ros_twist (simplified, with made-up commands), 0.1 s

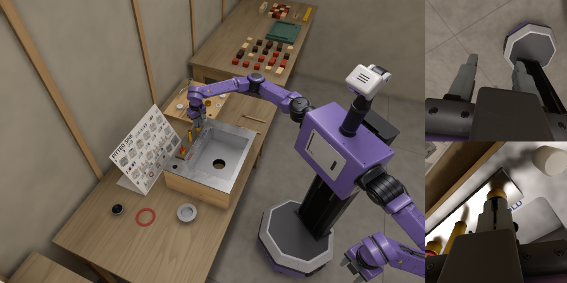R 474 -556 228, 0 -1 -100, -99 -17 0, 7. L 340 399 327, 0 0 -100, 0 -100 0, 51. Base. Camera 884 439 1323, -30 -58 -76, -89 45 0

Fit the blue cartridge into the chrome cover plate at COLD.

right_twist: {linear: {x: 0.000, y: 0.000, z: 0.000}, angular: {x: 0.00, y: 0.00, z: 0.00}}
right_gripper: {position: 0.022}
left_twist: {linear: {x: 0.000, y: 0.000, z: 0.000}, angular: {x: 0.00, y: 0.00, z: 0.00}}
left_gripper: {position: 0.051}
cmd_vel: {linear: {x: 0.000, y: 0.000}, angular: {z: 0.00}}
